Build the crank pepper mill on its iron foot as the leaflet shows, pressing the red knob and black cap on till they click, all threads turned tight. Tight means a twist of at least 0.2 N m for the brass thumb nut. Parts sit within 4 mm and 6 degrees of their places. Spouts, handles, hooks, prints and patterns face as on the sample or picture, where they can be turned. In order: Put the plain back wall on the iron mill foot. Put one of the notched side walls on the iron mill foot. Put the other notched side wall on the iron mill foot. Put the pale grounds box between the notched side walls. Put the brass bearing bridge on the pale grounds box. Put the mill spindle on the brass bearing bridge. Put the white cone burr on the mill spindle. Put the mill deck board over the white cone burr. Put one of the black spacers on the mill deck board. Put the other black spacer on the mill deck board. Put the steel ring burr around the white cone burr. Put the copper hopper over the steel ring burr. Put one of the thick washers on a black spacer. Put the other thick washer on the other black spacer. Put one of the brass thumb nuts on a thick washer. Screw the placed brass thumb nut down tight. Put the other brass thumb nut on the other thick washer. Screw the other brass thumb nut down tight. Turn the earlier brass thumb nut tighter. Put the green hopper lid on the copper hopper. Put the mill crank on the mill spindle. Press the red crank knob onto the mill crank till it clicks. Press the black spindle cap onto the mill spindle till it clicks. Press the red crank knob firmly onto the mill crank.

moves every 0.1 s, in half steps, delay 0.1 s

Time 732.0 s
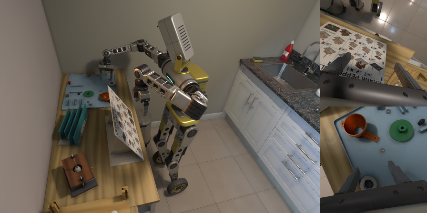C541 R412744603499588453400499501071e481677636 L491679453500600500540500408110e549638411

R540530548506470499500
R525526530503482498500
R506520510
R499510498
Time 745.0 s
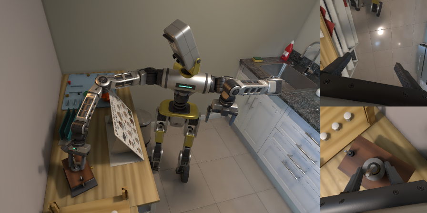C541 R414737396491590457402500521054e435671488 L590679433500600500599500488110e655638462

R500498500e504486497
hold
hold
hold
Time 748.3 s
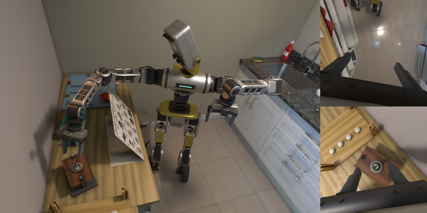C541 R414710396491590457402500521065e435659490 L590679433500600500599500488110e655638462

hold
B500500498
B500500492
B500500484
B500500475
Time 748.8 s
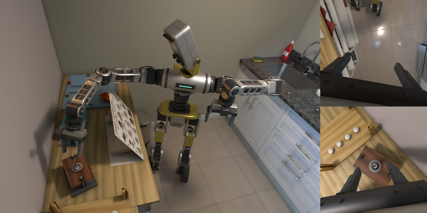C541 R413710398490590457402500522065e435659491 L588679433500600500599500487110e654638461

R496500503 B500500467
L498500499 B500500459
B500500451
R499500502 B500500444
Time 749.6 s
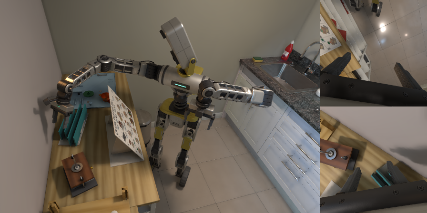C541 R380710447479590462413500549065e429659526 L559679428500600500591500459110e632638437

R500500502 L498500502 B500500420
B500500418
B500500417
B500500416
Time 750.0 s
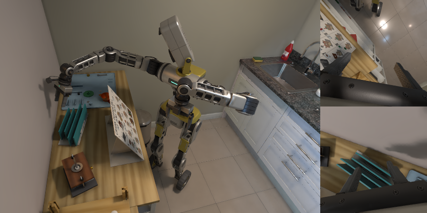C541 R366710491470590468427500569065e432659556 L535679430500600500579500438110e608638422

B500500416
B500500418
B500500420
B500500423
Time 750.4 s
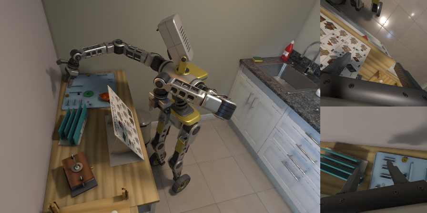C541 R363710539463590476446500584065e443659586 L511679439500600500561500421110e580638413

B500500427
B500500431
R499500498 B500500437
L502500499 B500500443
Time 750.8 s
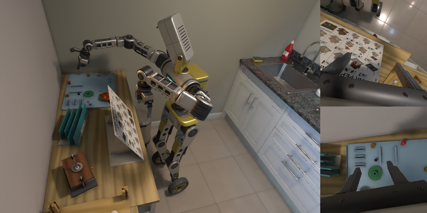C541 R369710581459590485466500594065e458659610 L493679451500600500543500410110e554638411

B500500450
B500500457
R499500498 B500500465
B500500473
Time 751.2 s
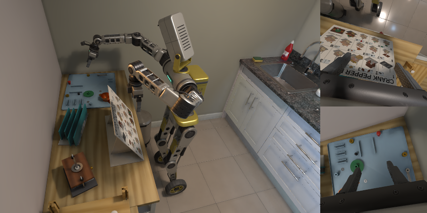C541 R379710607457590491479500598065e472659624 L483679461500600500530500404110e536638412

R500500497 L500500497 B500500481
R500500497 B500500490
hold
R499500498
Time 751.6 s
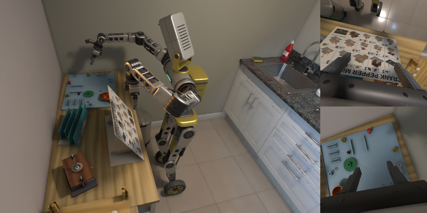C541 R382710615457590493484500599065e478659629 L480679464500600500525500403110e530638414

hold
hold
R500500500
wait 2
R507506489500494500500
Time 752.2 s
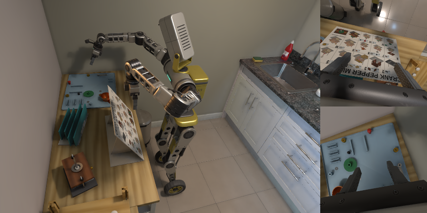C541 R382710615457590493484500599065e477659629 L480679464500600500525500403110e530638414

R515514477500484500500
R525524461502474499500
R534532448500466497507
R539536441500462497500
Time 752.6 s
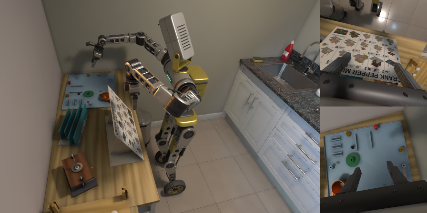C541 R386714608459590488470500596065e479660630 L480679464500600500525500403110e530638414

R538536440500460497512
R538536440500460497500
R541538440500462497509
R541536440502462499500
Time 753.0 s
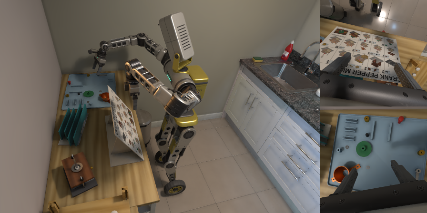C541 R394722596466591477444500583094e480663633 L480679464500600500525500403110e530638414

R539536441502460499500
R539536441502460499500e492504494
R541538443500462497500
R541536443502462499500
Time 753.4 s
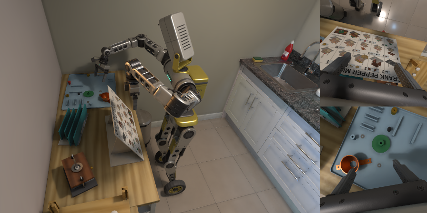C541 R403730583474592469423500564094e480665633 L480679464500600500525500403110e530638414

R542536441502460499503
R539536441502460499500
R539538444502462499500
R538542445502464499500
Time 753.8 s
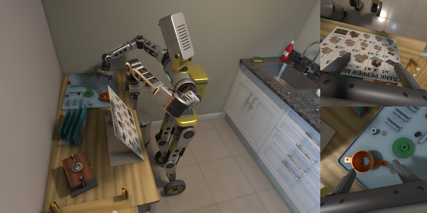C541 R412738571485592465408500539094e477667630 L480679464500600500525500403110e530638414

R532542455502470499503
R521534472502482499500
R508522491
R500510500
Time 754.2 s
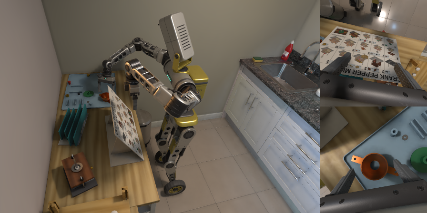C541 R417745563492593464402500521097e474670627 L480679464500600500525500403110e530638414

hold
hold
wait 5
R500510500500498500500
R500522500
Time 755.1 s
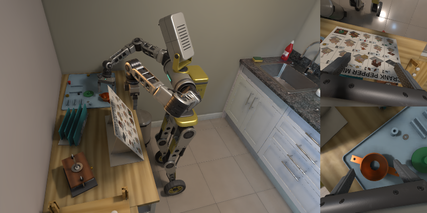C541 R417746563492593464402500522097e473671626 L480679464500600500525500403110e530638414

R502528499
R500526500
R500522500e494504492
R500514500e495502494
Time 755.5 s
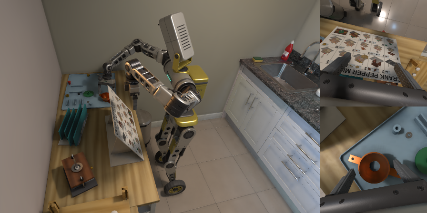C541 R417751563492593464402500521097e473673626 L480679464500600500525500403110e530638414

Re499500498
R500502500
hold
R500502500500500500460
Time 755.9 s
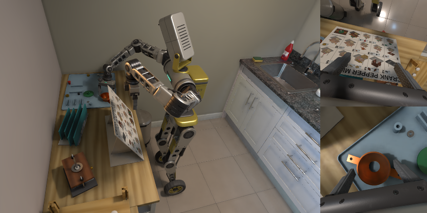C541 R417753563492593464402500521097e472673625 L480679464500600500525500403110e530638414

R500502500500500500460
R500500500500500500460
R500500500500500500490
R500500500500500500490
R500500500500500500490
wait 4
R500482500
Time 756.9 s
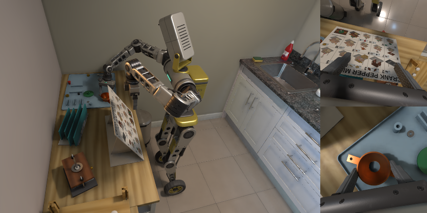C541 R417753563492593464402500521078e472673625 L480679464500600500525500403110e530638414

R498460501
R484434508
R471422519
R456418529
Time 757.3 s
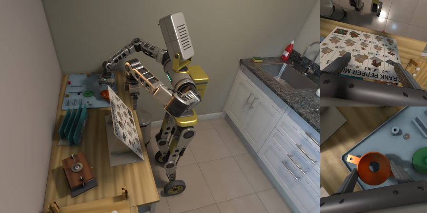C541 R416746563492593464402500521078e473671626 L480679464500600500525500403110e530638414

R450420534
R446422535
R446422535e486474477
R446424535e484476472
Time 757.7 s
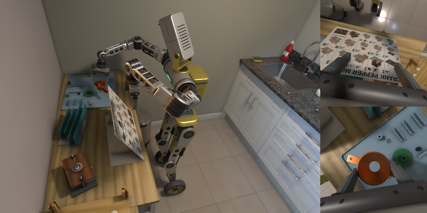C541 R406729570493593463402500521078e473666625 L480679464500600500525500403110e530638414

R446422535e480476464
R447424534
R449428532
R459444526
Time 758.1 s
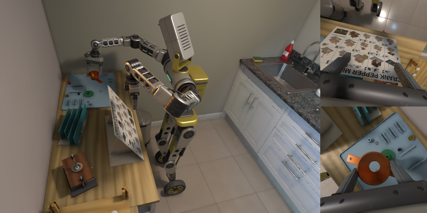C541 R395712578493593463402500521078e468661617 L480679464500600500525500403110e530638414

R473462517
R486482509
R495494504
hold
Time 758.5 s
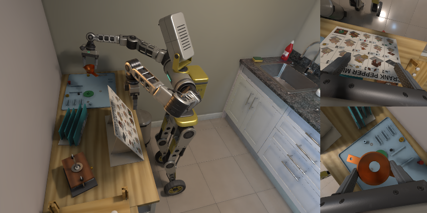C541 R389703581493593463402500521078e464660608 L480679464500600500525500403110e530638414

hold
hold
B500500505
B500500513
B500500523
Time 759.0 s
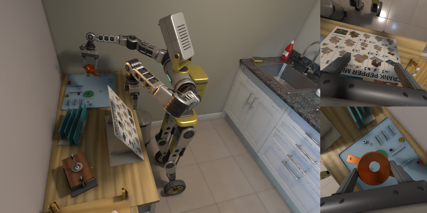C541 R388703581493593464402500521078e464660608 L480679464500600500525500403110e530638414

R500498497 B500500533
R499500496 L502500499 B500500542
B500500549
B500500557
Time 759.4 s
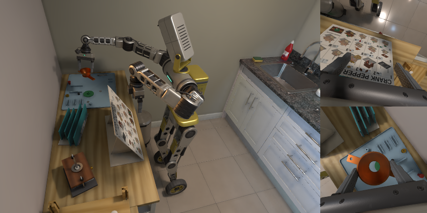C541 R384703565496593463401500512078e457660599 L486679457500600500534500406110e541638412

L502500499 B500500564
R501498497 B500500570
B500500574
B500500578
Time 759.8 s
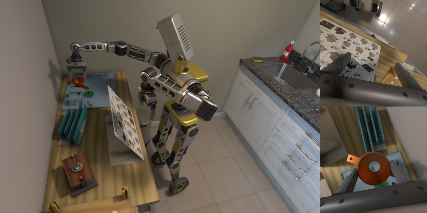C541 R380704532503593463400500493078e446660579 L501679445500600500551500414110e563638410

B500500581
L502500499 B500500582
B500500583
B500500582
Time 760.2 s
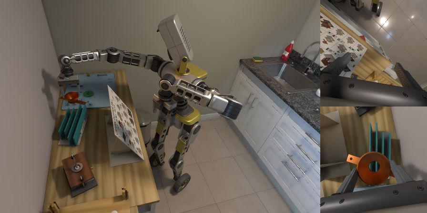C541 R385704490512593465405500470078e437660551 L522679434500600500570500428110e591638415

B500500580
R500498500498500500500 B500500577
B500500573
B500500567
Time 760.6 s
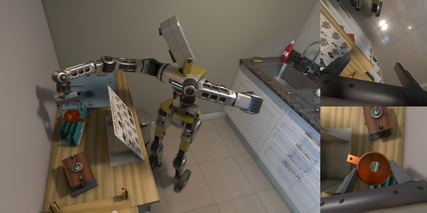C541 R399704450520593468415500448078e435660522 L546679428500600500585500447110e617638426

B500500561
R498500502 L498500500 B500500554
B500500547
B500500538
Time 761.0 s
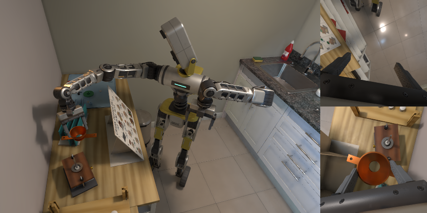C541 R416703422525593472426500433078e439660499 L565679428500600500593500464110e635638439

R499500502 B500500529
B500500520
R497498503 B500500510
R497498503 L497500501
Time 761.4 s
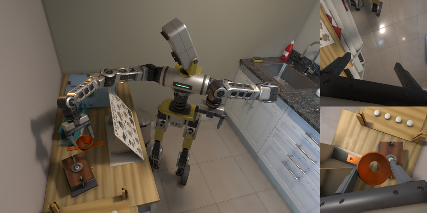C541 R426704410528593475432500426078e442660489 L574679429500600500596500472110e643638447

hold
hold
hold
R500496500
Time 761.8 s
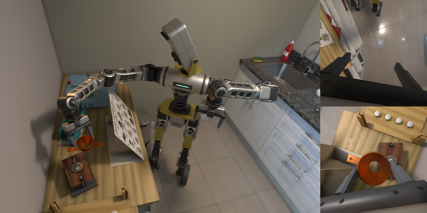C541 R426704410528593475433500426078e442660489 L574679429500600500596500473110e643638447

R500478500
R500460500500502500500
R498462495500512500500
R493478489500524500500
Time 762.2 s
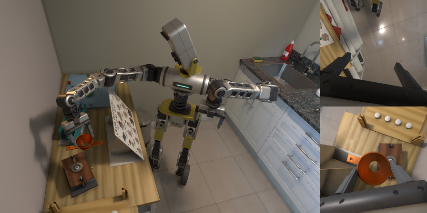C541 R426699409528593474432500426078e443658488 L574679429500600500596500473110e643638447

R488494487500534500500
R488502487500538500500
R488506485500538500500
R488506485500538500500
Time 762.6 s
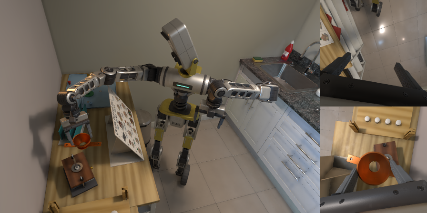C541 R424697407521593469418500443078e442656489 L574679429500600500596500473110e643638447

R488506487500538500500
R488504487500536500500
R488504487499536502500
R488504485499538502500
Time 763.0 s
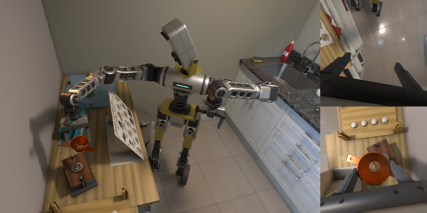C541 R422698404512593465405500468078e442656490 L574679429500600500596500473110e643638447

R488506487500538500500
R488506487498538499500
R488506487500538500500
R487504489500538500500
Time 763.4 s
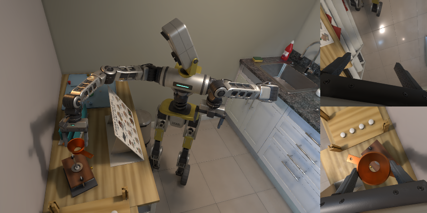C541 R419700401501593462400500496078e442655490 L574679429500600500596500473110e643638447

R488504487500538500500
R487504489500536500500
R489506490500536500500
R489512490500536500500
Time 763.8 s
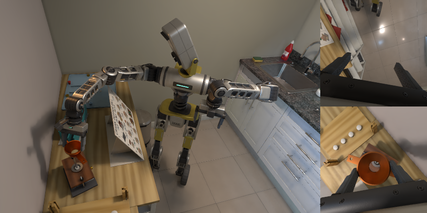C541 R416701398491593464403500523078e445655487 L574679429500600500596500473110e643638447

R490530492500530500500
R494552494500520500500
R497574497500510500500e497522497
R500582500
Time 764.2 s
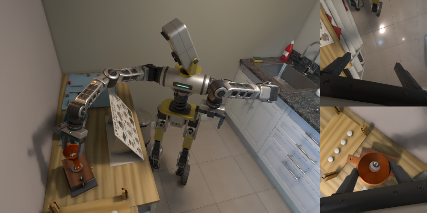C541 R414707397484593466410500544078e446657484 L574679429500600500596500473110e643638447

R500562500
R499536502
hold
R500502500
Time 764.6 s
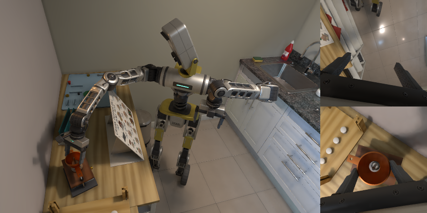C541 R414720396483593467411500545078e445662483 L574679429500600500596500473110e643638447

hold
hold
R502506501
R501514503
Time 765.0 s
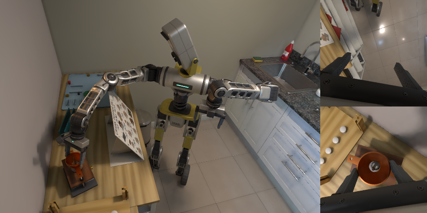C541 R414721396483593467411500545078e445662483 L574679429500600500596500473110e643638447

R499518502
R498514499
R500510500
R502508501
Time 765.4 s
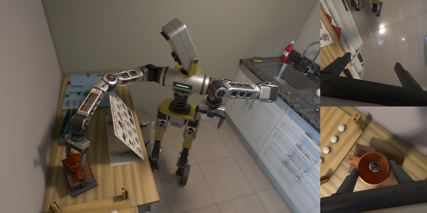C541 R414724397483593467411500545078e445664483 L574679429500600500596500473110e643638447

hold
hold
hold
R500504500
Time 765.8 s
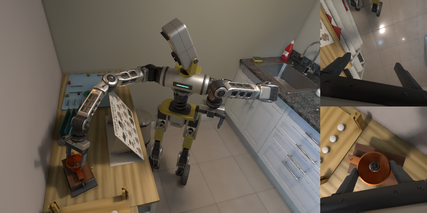C541 R414725397483593467411500545078e445664483 L574679429500600500596500473110e643638447

R500512500
R501516498
R501516498
R500514500
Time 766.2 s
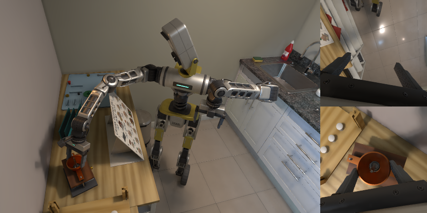C541 R414728396483593467411500545078e445665483 L574679429500600500596500473110e643638447

R500510500
R498504499
R499502497
hold
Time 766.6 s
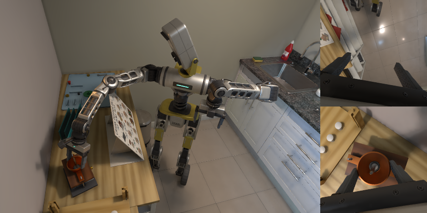C541 R414730396483593467411500545078e445666482 L574679429500600500596500473110e643638447

hold
hold
R500500500500500500511
hold
hold
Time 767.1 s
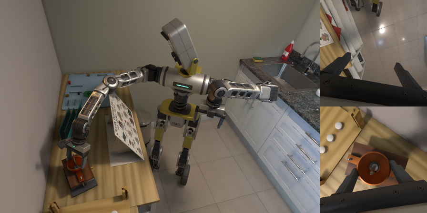C541 R414730396483593467411500545090e446667482 L574679429500600500596500473110e643638447

hold
R500492500
R500474500
R498460510
R499454527
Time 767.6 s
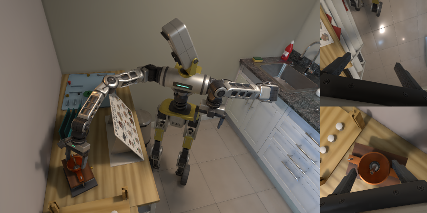C541 R414728396483593467411500545089e446666482 L574679429500600500596500473110e643638447

R496468552
R494490576e448478585
R495508585e448494592
R497514580e456508586
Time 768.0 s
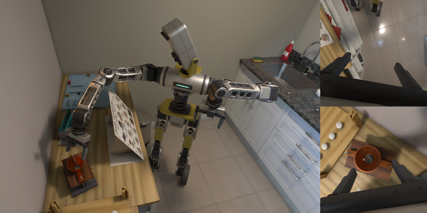C541 R414721406483593467411500545089e438659494 L574679429500600500596500473110e643638447

R500510558e471514564
R501504526
hold
hold
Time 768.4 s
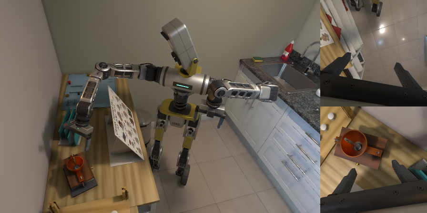C541 R413723419483593466411500545089e431661508 L574679429500600500596500473110e643638447

hold
B500500497
B500500490
B500500480
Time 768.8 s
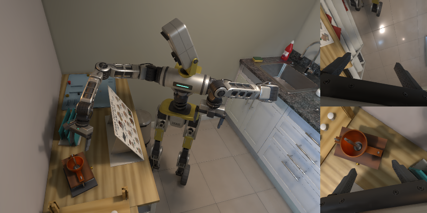C541 R413723419483593467411500545089e431661508 L574679429500600500596500473110e643638447

R497500503 B500500470
L497500501 B500500459
B500500450
L498500499 B500500442
